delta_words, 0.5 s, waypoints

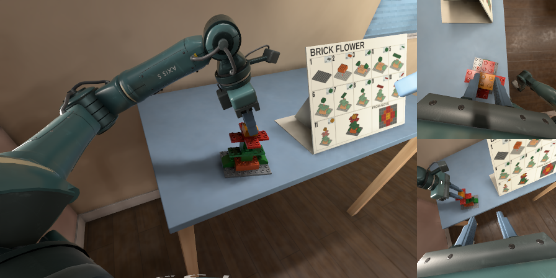R 268 100 222, -12 81 58, 98 1 19, 46. L 101 276 376, 38 93 4, 11 -1 -99, 30. Base. Head 29 40. Camera 412, 0 65 76, 100 0 0

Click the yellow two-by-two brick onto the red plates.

R right 0 L left 1 down 14 tipleft 1 close 30
